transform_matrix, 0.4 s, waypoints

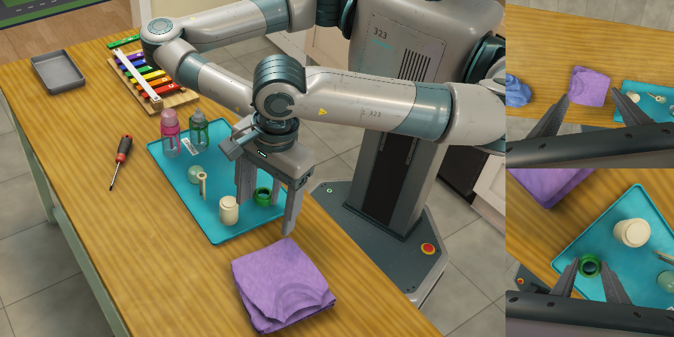R 471 -112 31, 0 0 -100, 35 -94 0, 45. L 697 51 301, 1 -1 -100, -2 -100 1, 88. Camera 1188 387 1002, -56 -42 -71, -63 77 4
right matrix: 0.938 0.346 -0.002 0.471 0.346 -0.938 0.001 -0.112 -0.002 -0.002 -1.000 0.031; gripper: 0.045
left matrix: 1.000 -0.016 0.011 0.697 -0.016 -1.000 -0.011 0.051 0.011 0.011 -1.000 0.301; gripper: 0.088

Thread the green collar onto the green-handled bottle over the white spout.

right matrix: 0.897 0.442 -0.002 0.461 0.442 -0.897 0.002 -0.170 -0.001 -0.003 -1.000 0.112; gripper: 0.038
left matrix: 0.951 -0.281 0.133 0.633 -0.255 -0.950 -0.181 -0.026 0.177 0.138 -0.975 0.274; gripper: 0.068
